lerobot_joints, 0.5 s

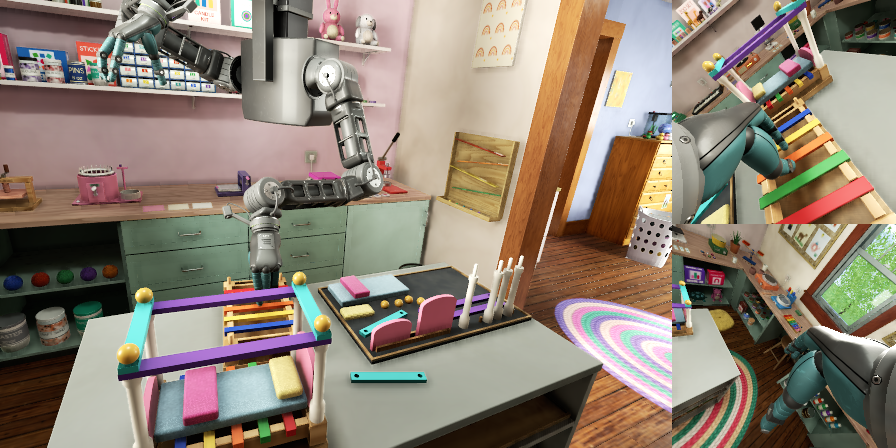R joints 112 15 -91 92 -105 86 -102, 544 49 517, 0 0 -100, 100 0 0, 96, tips 15 -12 123, 21 106 124, 4 106 125, -13 107 122. L joints 4 28 -9 97 -5 -77 64, 527 412 90, 3 0 -100, -65 -76 -2, 9, tips 15 -30 124, 15 -63 126, 7 -44 65, -11 -41 59. Torso joints 605. Base. Camera 1006 909 507, -79 -51 -34, -56 82 6
{"right_j1.pos": 112.0, "right_j2.pos": 15.0, "right_j3.pos": -91.1, "right_j4.pos": 92.4, "right_j5.pos": -104.6, "right_j6.pos": 85.7, "right_j7.pos": -101.9, "right_grip.pos": 100, "right_thumb_x.pos": 14.9, "right_thumb_y.pos": -12.0, "right_thumb_z.pos": 123.1, "right_index_x.pos": 21.1, "right_index_y.pos": 105.6, "right_index_z.pos": 124.2, "right_middle_x.pos": 3.9, "right_middle_y.pos": 106.3, "right_middle_z.pos": 125.3, "right_ring_x.pos": -12.6, "right_ring_y.pos": 106.7, "right_ring_z.pos": 121.6, "left_j1.pos": 4.5, "left_j2.pos": 28.0, "left_j3.pos": -9.3, "left_j4.pos": 96.7, "left_j5.pos": -4.8, "left_j6.pos": -76.5, "left_j7.pos": 63.9, "left_grip.pos": 9, "left_thumb_x.pos": 15.0, "left_thumb_y.pos": -29.7, "left_thumb_z.pos": 124.5, "left_index_x.pos": 15.2, "left_index_y.pos": -63.3, "left_index_z.pos": 126.3, "left_middle_x.pos": 6.8, "left_middle_y.pos": -44.0, "left_middle_z.pos": 65.4, "left_ring_x.pos": -10.6, "left_ring_y.pos": -41.4, "left_ring_z.pos": 58.9, "t1.pos": 604.7, "forward.pos": 0.0, "left.pos": 0.0, "turn_left.pos": 0.0}

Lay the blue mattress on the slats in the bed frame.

{"right_j1.pos": 112.0, "right_j2.pos": 15.0, "right_j3.pos": -91.1, "right_j4.pos": 92.4, "right_j5.pos": -104.6, "right_j6.pos": 85.7, "right_j7.pos": -101.9, "right_grip.pos": 100, "right_thumb_x.pos": 14.9, "right_thumb_y.pos": -12.0, "right_thumb_z.pos": 123.1, "right_index_x.pos": 21.1, "right_index_y.pos": 105.6, "right_index_z.pos": 124.2, "right_middle_x.pos": 3.9, "right_middle_y.pos": 106.3, "right_middle_z.pos": 125.3, "right_ring_x.pos": -12.6, "right_ring_y.pos": 106.7, "right_ring_z.pos": 121.6, "left_j1.pos": -17.0, "left_j2.pos": 44.4, "left_j3.pos": 1.8, "left_j4.pos": 113.3, "left_j5.pos": 16.1, "left_j6.pos": -63.4, "left_j7.pos": 47.4, "left_grip.pos": 40, "left_thumb_x.pos": 15.0, "left_thumb_y.pos": -10.9, "left_thumb_z.pos": 124.5, "left_index_x.pos": 15.3, "left_index_y.pos": -83.7, "left_index_z.pos": 125.3, "left_middle_x.pos": 5.8, "left_middle_y.pos": -43.4, "left_middle_z.pos": 73.3, "left_ring_x.pos": -9.5, "left_ring_y.pos": -40.0, "left_ring_z.pos": 65.1, "t1.pos": 604.7, "forward.pos": 0.0, "left.pos": 0.0, "turn_left.pos": 0.0}
